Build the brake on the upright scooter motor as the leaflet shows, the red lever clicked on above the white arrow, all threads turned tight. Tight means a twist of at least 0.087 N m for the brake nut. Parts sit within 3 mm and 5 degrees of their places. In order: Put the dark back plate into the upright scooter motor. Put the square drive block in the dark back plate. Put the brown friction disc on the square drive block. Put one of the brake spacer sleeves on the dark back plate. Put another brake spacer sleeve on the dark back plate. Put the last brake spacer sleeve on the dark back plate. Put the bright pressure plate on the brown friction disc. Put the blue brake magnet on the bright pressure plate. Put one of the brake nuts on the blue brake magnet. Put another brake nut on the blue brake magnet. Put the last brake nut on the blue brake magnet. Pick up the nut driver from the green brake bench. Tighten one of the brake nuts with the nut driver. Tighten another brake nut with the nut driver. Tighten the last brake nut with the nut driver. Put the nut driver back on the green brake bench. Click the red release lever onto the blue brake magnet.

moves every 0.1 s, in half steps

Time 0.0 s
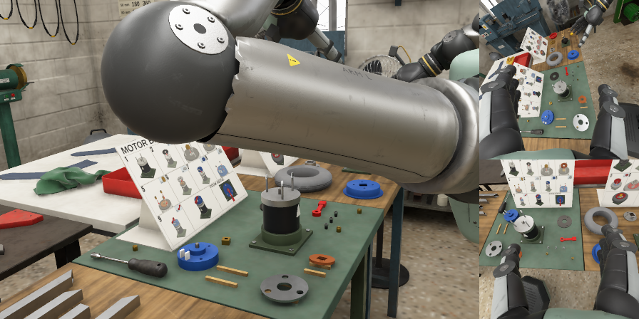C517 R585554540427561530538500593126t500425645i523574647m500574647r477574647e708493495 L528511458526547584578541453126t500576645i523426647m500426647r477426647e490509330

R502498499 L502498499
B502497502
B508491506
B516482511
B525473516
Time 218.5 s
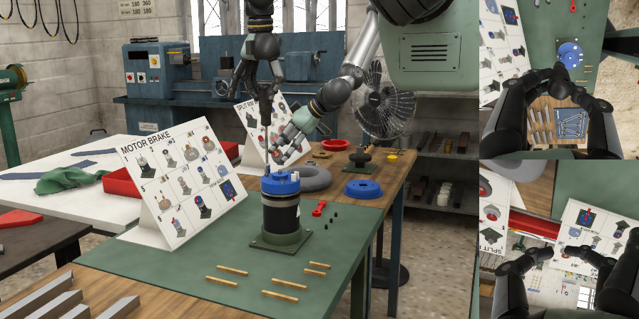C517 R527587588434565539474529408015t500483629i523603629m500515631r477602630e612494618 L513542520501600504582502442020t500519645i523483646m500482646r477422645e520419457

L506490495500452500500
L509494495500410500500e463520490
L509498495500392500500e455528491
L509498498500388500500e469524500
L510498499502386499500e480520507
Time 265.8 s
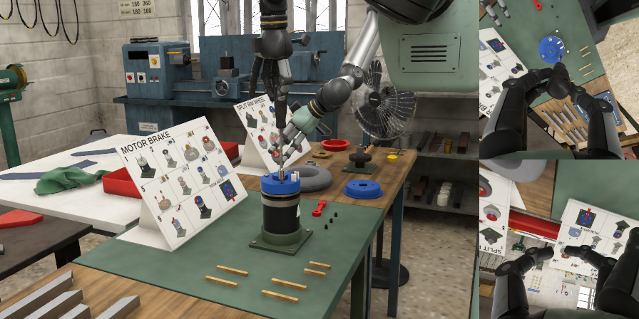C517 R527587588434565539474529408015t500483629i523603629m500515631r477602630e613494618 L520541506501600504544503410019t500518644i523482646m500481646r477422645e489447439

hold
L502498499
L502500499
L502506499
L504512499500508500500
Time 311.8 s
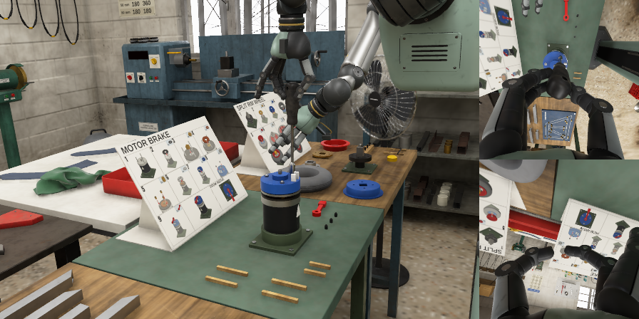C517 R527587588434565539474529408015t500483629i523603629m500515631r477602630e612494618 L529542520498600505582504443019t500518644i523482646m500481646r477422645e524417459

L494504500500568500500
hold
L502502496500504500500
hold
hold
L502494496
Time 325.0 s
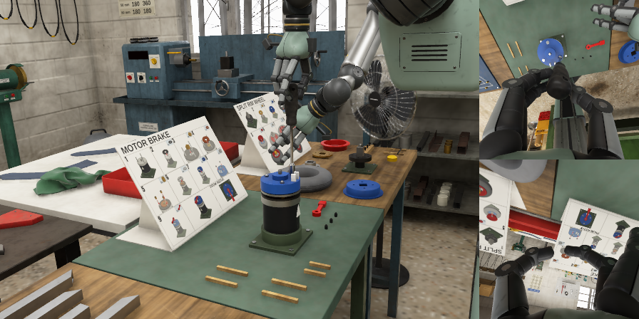C517 R527587588434565539474529408015t500483629i523603629m500515631r477602630e612494618 L532543521496600500577503563019t500518645i523482646m500482646r477422645e518422462

L492504488500616500500
L491504489500614500500
L491504492500614500500
L489504493500614500500e517490501
L489504496498612501500
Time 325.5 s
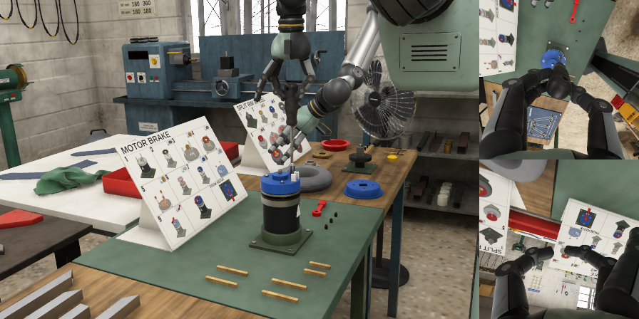C517 R527587588434565539474529408015t500483629i523603629m500515631r477602630e612494618 L529543520499600504593502463019t500518645i523482646m500482646r477422645e522418460

L493504498500606503500
L496504498500566500500
L497504497500526500500
hold
L500504494
L500502494
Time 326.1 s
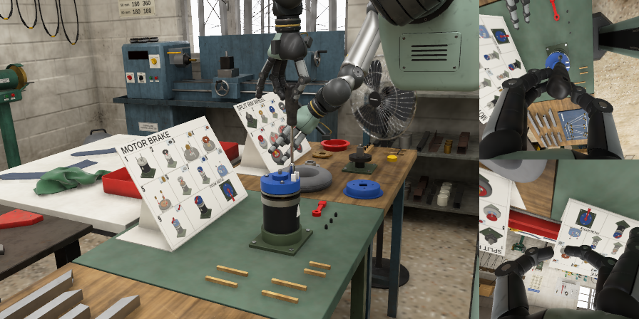C517 R527587588434565539474529408015t500483629i523603629m500515631r477602630e612494618 L529543520500600504571503430019t500518645i523482646m500482646r477422645e524417460

L502496496
L502488496500492500500
L506488495500454500500
L509494492500412500500e489506499
L512498492500390500500e487510503
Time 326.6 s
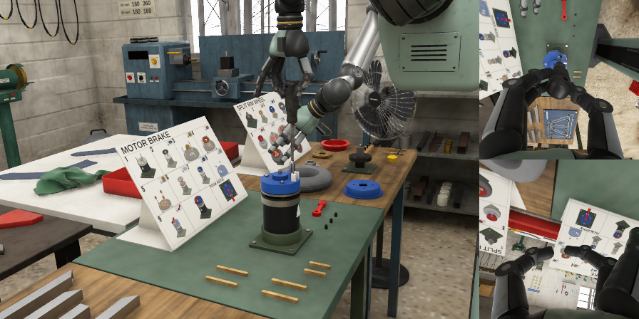C517 R527587588434565539474529408015t500483629i523603629m500515631r477602630e612494618 L529541520499600503591503458019t500518645i523482646m500482646r477422645e523417459

L512498495500390500500e487512506
L513498500502388499500e485514510
L511500501502386499500e483516514
L508500504500388500500e485518516
L510500505500386500500e483522517
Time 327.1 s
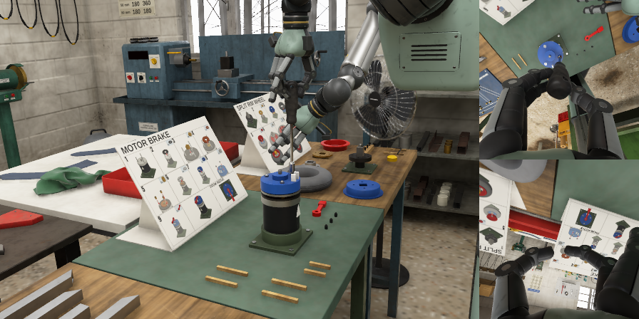C517 R527587588434565539474529408015t500483629i523603629m500515631r477602630e612494618 L532541520496600500582503558019t500518645i523482646m500482646r477422645e519421461

L508498506500388500500e482522516
L505498506500390500500e480522514
L501498507500386500500e478524514
L498498507500386500500
L498498507500386500500
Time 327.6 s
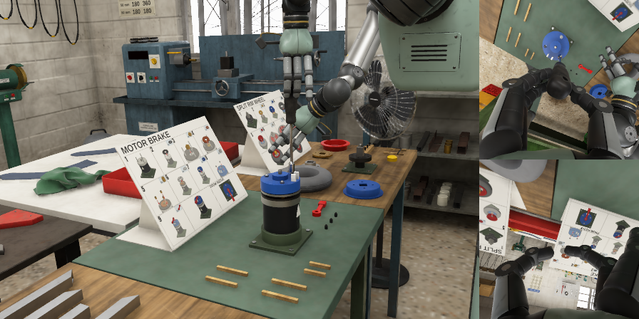C517 R527587588434565539474529408015t500483629i523603629m500515631r477602630e613494618 L533541523498600497489503599019t500518645i523482646m500482646r477422645e514427464

L497500505500388500500e477526507
L494498505500388500500
L493498501500388500500
L492498499500388500500e471526496
L490498498500390500500
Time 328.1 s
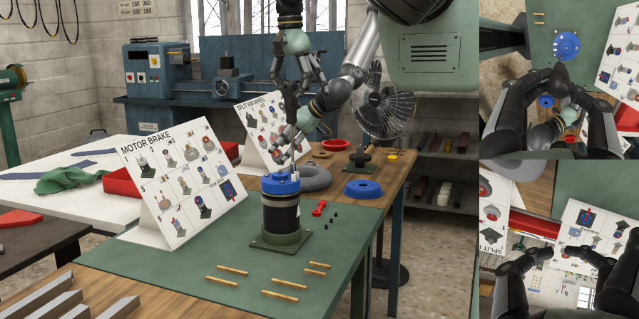C517 R527587588434565539474529408015t500483629i523603629m500515631r477602630e613494618 L531541525502600496408503540019t500518645i523482646m500482646r477422645e506434464

L490498498500388500500
L490500495500388500500e472526489
L491498492500386500500e476522487
L494498490500386500500e474524485
L495498488500388500500e477524485
